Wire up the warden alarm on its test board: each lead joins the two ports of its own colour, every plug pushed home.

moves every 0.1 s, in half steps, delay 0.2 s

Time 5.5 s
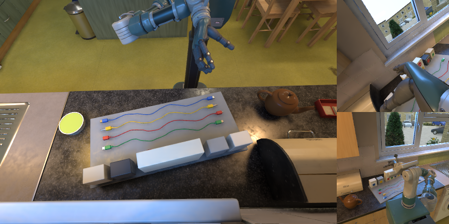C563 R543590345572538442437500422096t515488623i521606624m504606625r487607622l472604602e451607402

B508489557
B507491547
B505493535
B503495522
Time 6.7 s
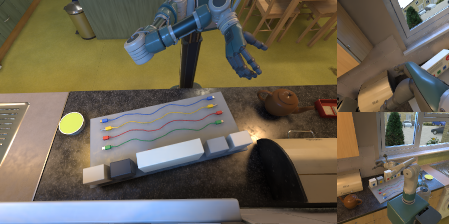C563 R567590343583538459456500410096t515488623i521606624m504606625r487607622l472604602e465607379

R502458505e497460501
R503450504e497452501
R503448504e497452501
R503452504e497456501
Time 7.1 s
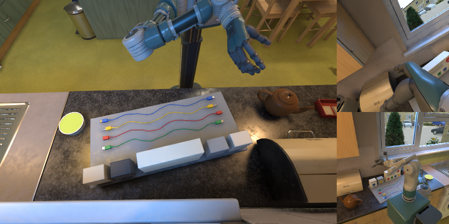C563 R567583343583538459456500410096t515488623i521606624m504606625r487607622l472604602e465602379

R503462504e495462502
R503480504
hold
hold
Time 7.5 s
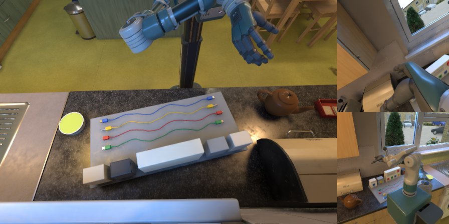C563 R567574343583538459456500410096t515488623i521606624m504606625r487607622l472604602e465592379

hold
hold
E496502
E477509
E449521
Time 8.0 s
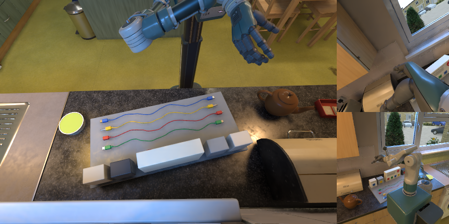C563 R567574343583538459456500410096t515488623i521606624m504606625r487607622l472604602e465592379

E425530
E420533
E438525
hold
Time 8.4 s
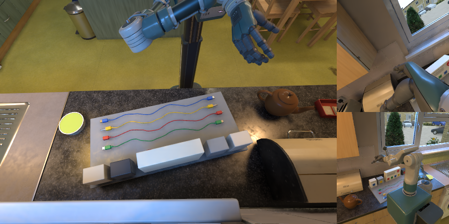C563 R567574343583538459456500410096t515488623i521606624m504606625r487607622l472604602e465591379

hold
hold
hold
hold
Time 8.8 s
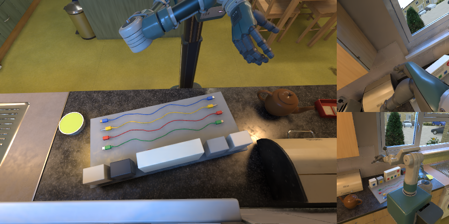C563 R567574343583538459456500410096t515488623i521606624m504606625r487607622l472604602e465591379

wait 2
Rm500498500
Ri498500500m500481499r500489501l500498501
Ri496500500m500456485r500458494l502476507
Ri495500500m502445462r502437467l506446496
Rm502459456r503449447l507439468
Ri498500500m502482469r502476457l505461455
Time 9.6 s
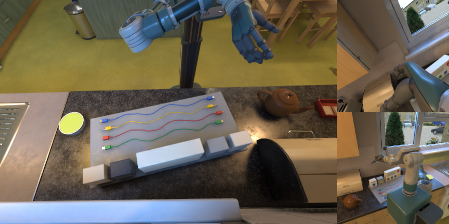C563 R567574343583538459456500410092t515488623i519606624m504584623r487590622l472598605e465591379

Rl501489465
Rm500499494l500501484
Ri500499500m500500495r500501495
R500506502t500506501i500494501l501500497
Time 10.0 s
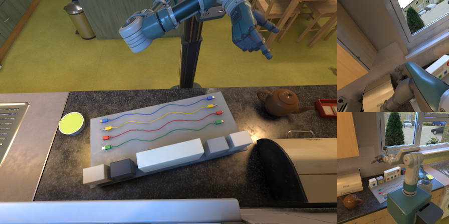C563 R567574343583538459456500410072t515488623i516605624m506544579r490539571l479538566e465591379

R496516502t500511501i500489501
R496518504t500512501i500485501
Rt500513500i500486500l500500499
Rt500513500i500487500
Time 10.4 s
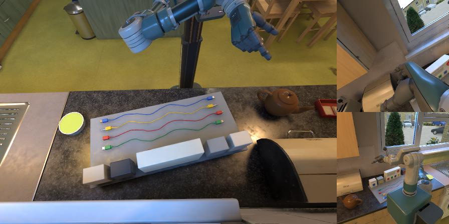C563 R567576343583538459456500410063t515494624i516599625m506544574r490540567l479539560e464592379

R504498502t500513500i500487500
Rt500513500i500487500
Rt500511500i500488500
Rt500510500i500495500
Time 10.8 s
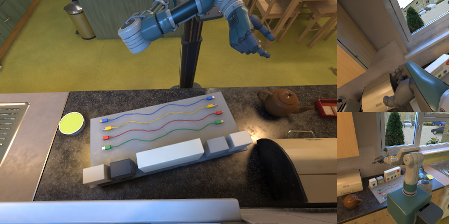C563 R566577343583538459456500410038t515510624i516581625m506544574r490540566l479539560e463593379

R504502504502500500500t500505500
R508506507504498498500t501513497i501484496m500500499r500500498l500500499
R511512509508494495500t500501500i499498500m500500501r500500499l501500500
R515518513515492493500t500507499i500494499m501500500
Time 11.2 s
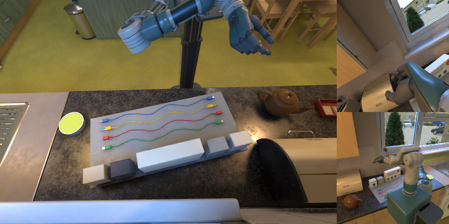C563 R566577343583539459456501410021t515522624i516571625m506544574r490540566l479539560e464593379

R517522517521490491500t499497502i499507502m500500501r500500501l500500501e492510503
R523528522525488488500t500498501e490506505
R524532524529486486500e492512505
R526534530533484484500e492518505
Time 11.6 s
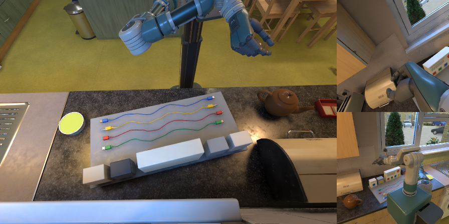C563 R569581345587538468461512409012t515528624i516565625m507543574r490540566l479539559e463595379

R528532534539484481500e492518505
R529530540546484477500e494520506
R531528546552484474500e487522507
R529524550556484472500e487522509
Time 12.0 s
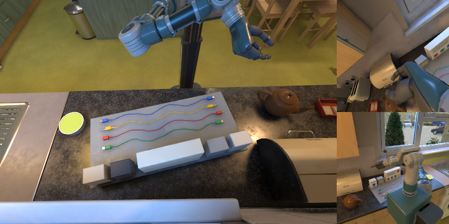C563 R575588351594532487474539412017t515525625i515569626m506544575r490540566l478539560e462598380

R527516550560486470500e487520509
R524508552566488467500e491524509
R523500550573490465500e491528509
R519486545577492463500e487528511
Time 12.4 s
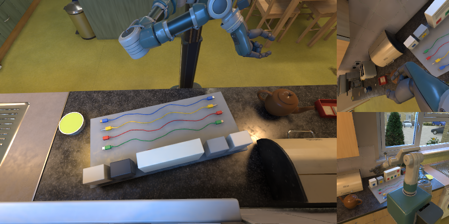C563 R581592362599512507496575434017t515525625i515569626m506544575r490540566l478539560e461602381

R513476537581494461500e487526513
R508470527587496462500e489528513
R503464514591500460500e487530515
R498460500595502460500e489530515
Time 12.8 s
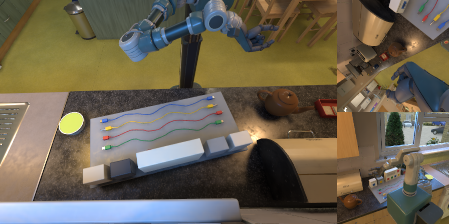C563 R585589371597478510523596485017t515524625i515569626m506544575r490540566l478539560e459608383

R491460483597504463500e491530515
R486464467599506463500e489532517
R479470450603508463500e491530517
R474482436605510465500e489530519
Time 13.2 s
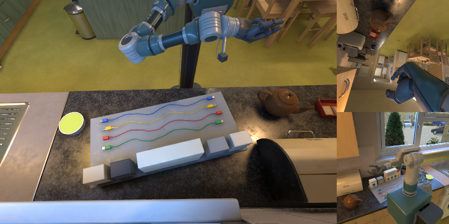C563 R583580369586453483549573547017t515524625i515569626m506544575r490540566l478539560e457613386

R471496428605510465500e489532519
R467512422605512467500e489534521
R466530417606512469500e489530521
R464546417604514469500
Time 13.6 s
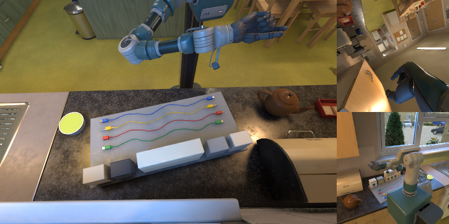C563 R577576353571462441565506576017t515524625i515569626m506544575r490540566l478539560e454618390

R461562421602516471500
R461576431602514475500
R462586441600514477500e487518521
R463596453596516477500e491524521
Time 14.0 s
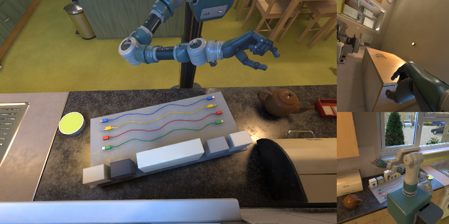C563 R568588334560503420565439546017t515524625i515569626m506544575r490540566l478539560e452624394

R466602466594516480500e491522521
R465602478589516482500e489514519
R469602490585516484500e489512519
R468598502579516485500e489510519
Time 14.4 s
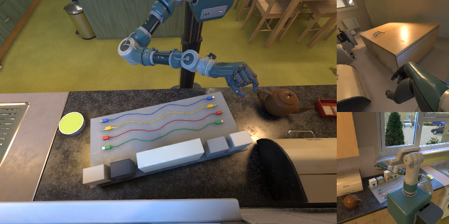C563 R558613323556554437552418476017t515524625i515569626m506544575r490540566l478539560e449628399

R471592512575514487500e489508517
R473586518571514491500e489506515
R476576524565514492500e491504513
R480566529559512494500e491502513
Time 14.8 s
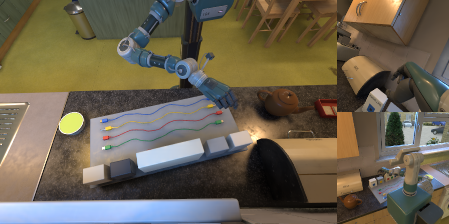C563 R552633324558574466539437433017t515524625i515569626m506544575r490540566l478539560e447630403

R482558531553510494500e491502511
R484548529546508495500e491502511
R486540527540506497500e493502510
R490530525532506498500e495502508
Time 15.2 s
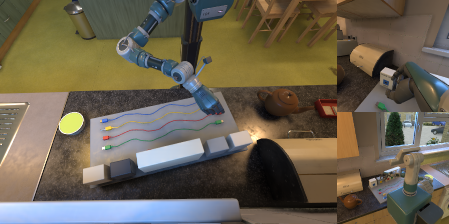C563 R547648331561579495529472409017t515524625i515569626m506544575r490540566l478539560e445632406

R494524522524504498500
R497514518518502499500
R497508512512502501500
R500502506
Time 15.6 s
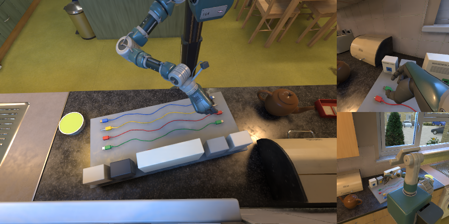C563 R544656337564576513524497403017t515524625i515569626m506544575r490540566l478539560e444632407

R502500504500500500500
hold
hold
hold
hold
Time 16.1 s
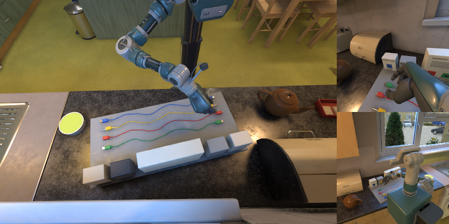C563 R544657337564575516524500403017t515524625i515569626m506544575r490540566l478539560e444632407

hold
R504498504
R504498506
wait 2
R504508498
R506518494
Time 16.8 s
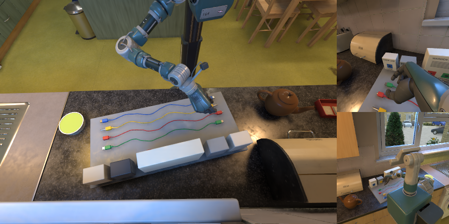C563 R544657338564575516524500403017t515524625i515569626m506544575r490540566l478539560e444632408

R513534489
R517548485
R517556483
R515554483
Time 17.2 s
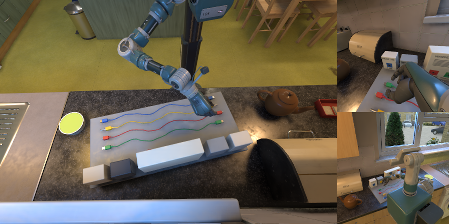C563 R545662336564575516524500403017t515524625i515569626m506544575r490540566l478539560e446634407

R515544485
R511534489
R508522495
R506514498
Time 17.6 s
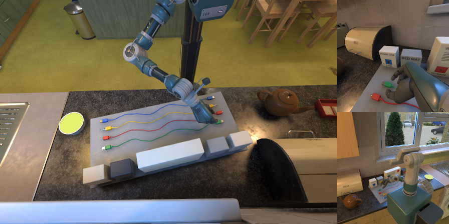C563 R549674332564575516524500403017t515524625i515569626m506544575r490540566l478539560e452640406

hold
hold
hold
hold
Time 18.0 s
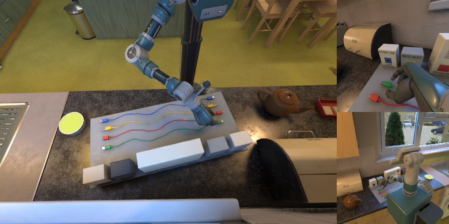C563 R549676331564575516524500403017t515524625i515569626m506544575r490540566l478539560e453641406

hold
R506504498
R513510493
R517518493
R516524495
R512526499
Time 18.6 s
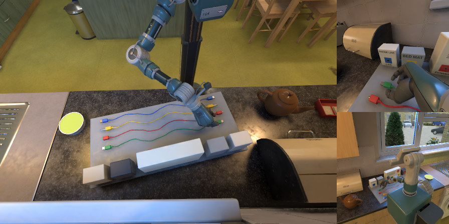C563 R551678330564575516524500403017t515524625i515569626m506544575r490540566l478539560e454642405

R510522503t500504500i500496500
R506514504t500507500i500494500
R504508502i500494500
R502504502t499505500i500494500
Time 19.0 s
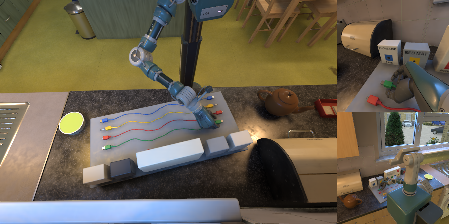C563 R553683329564576516524500403014t515526625i515567626m506543575r490540566l478539560e457645405

Rt500505500i501494500
Rt500505500i501494500
Rt500503499i500496499
Rt500508497i501491497m500500498r500501498l501500498
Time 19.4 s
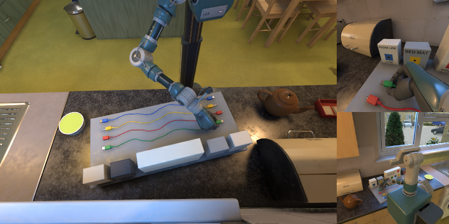C563 R553684329564576516524500403005t515532625i516561626m506543575r490540566l478539560e458645405

Rt501513495i502486494m500500497r500500497
R502498504500502500500t502515495i503485495m500500497r500500497l501500497
R500492504500508500500t502516495m500500497r500500497l501500497
R496486502500514500500m500500497r500500497
